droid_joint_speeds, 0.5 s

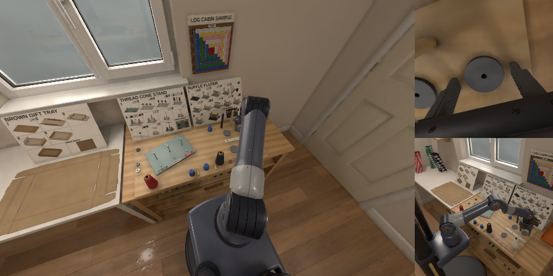R joints 31 76 41 0 62 -30, 605 -322 777, 0 -1 -100, 0 -100 1, 76. Torso joints 513. Base. Camera 14 129 1533, 60 -19 -78, -31 -95 0

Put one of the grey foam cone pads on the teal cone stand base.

[0.00, 0.00, 0.02, 0.00, -0.03, 0.00, 0.56, 0.000, 0.000, 0.000, 0.000]
